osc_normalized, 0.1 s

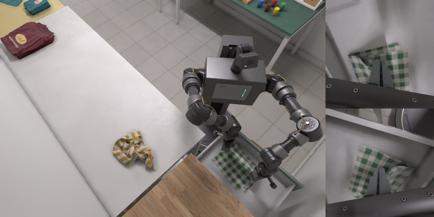R 434 2 821, 10 7 -99, -97 23 -8, 2. L 606 185 822, 8 4 -100, 33 -94 -1, 3. Base. Camera 930 -301 2197, -48 -9 -88, -12 99 -3

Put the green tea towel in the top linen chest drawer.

[0.035, -0.041, -0.048, -0.005, 0.012, 0.026, 0.94, 0.036, -0.036, -0.050, 0.002, 0.016, -0.039, 1.00, 0.000, 0.000, 0.000]
